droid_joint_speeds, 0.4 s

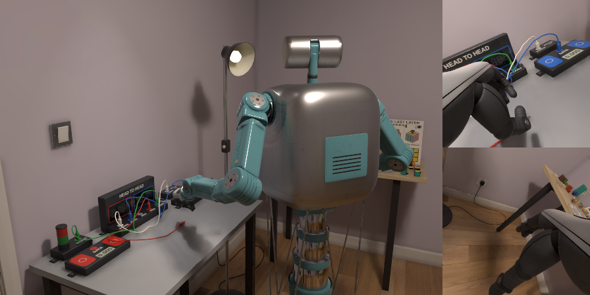R joints -14 38 -7 104 21 -43 20, 367 -360 -12, 0 0 -100, 100 0 0, 96, tips 15 -12 123, 21 106 124, 4 106 125. L joints -44 23 27 119 42 -28 24, 286 423 74, 35 -27 -90, -84 -51 -17, 10, tips 18 -29 107, 17 -65 108, 6 -43 74. Torso joints 378. Base. Camera -1035 806 657, 90 -37 -23, -38 -92 -1

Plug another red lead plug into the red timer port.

[0.00, 0.00, 0.00, 0.00, 0.00, 0.00, 0.00, 0.00, 0.000, 0.000, 0.000, 0.000, 0.000, 0.000, 0.000, 0.000, 0.000, -0.24, 0.23, -0.14, -0.41, 0.79, 0.57, 0.03, 0.90, 0.000, 0.000, 0.000, 0.000, 0.000, 0.000, 0.000, 0.000, 0.000, 0.000, 0.000, 0.000, 0.000]
